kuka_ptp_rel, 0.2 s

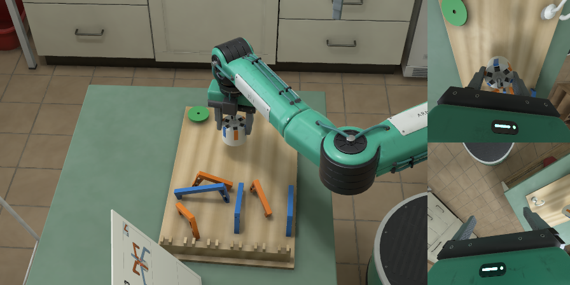R joints 106 17 -85 101 -74 96 -95, 498 19 1118, 0 0 -100, 0 100 0, 110. L joints 86 54 -88 89 88 -90 135, 641 365 945, -1 0 -100, -98 -17 1, 60. Torso joints 619. Camera 193 1358 2032, 31 -62 -72, -91 -42 -3

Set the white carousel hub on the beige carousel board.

R: PTP_REL {A1 0.03, A2 -0.05, A3 0.00, A4 0.06, A5 0.01, A6 -0.01, A7 0.10}
L: PTP_REL {A1 -2.74, A2 -2.52, A3 -0.94, A4 -2.13, A5 -1.71, A6 3.34, A7 3.53}
L: GRIP(49.8)
